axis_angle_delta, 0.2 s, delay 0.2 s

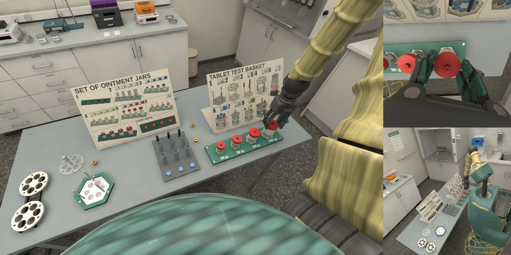R 487 -566 980, 0 0 -100, -31 -95 0, 56. Base. Head -20 51. Camera 121 -26 1601, 59 -21 -78, -34 -94 0

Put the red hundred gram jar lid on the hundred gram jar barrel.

position: 0.1 -0.1 -0.3; rotation: 0.00 0.00 -1.00 48.7; gripper: 4.7
base: 0.0 0.0 0.0
